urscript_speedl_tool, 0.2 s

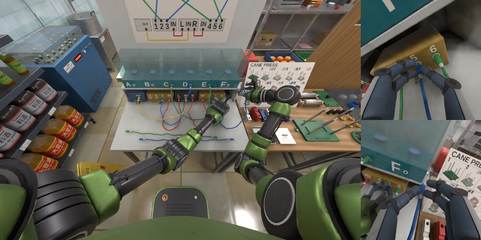R 372 469 555, -3 41 91, 90 -38 20, 8, tips 0 -9 145, 12 20 147, -12 11 145. L 260 626 616, -5 38 92, 85 51 -16, 7, tips 0 8 145, 12 -19 146, -12 -12 146. Base. Head 0 55. Camera 1503, 0 82 57, 100 0 0

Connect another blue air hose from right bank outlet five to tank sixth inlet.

speedl(in_tool([-0.001, 0.001, 0.000, 0.00, 0.00, 0.00]), a=5) # right
rq_move(255) # right
set_thumb([0.000, 0.000, 0.000]) # right
set_index([0.000, 0.000, 0.000]) # right
set_middle([0.000, 0.000, 0.000]) # right
speedl(in_tool([-0.001, -0.011, 0.008, -0.35, 0.18, -0.91]), a=5) # left
rq_move(255) # left
set_thumb([0.000, 0.000, 0.000]) # left
set_index([0.000, 0.000, 0.000]) # left
set_middle([0.000, 0.000, 0.000]) # left
set_base([0.000, 0.000, 0.00])
set_head([0.00, 0.00])
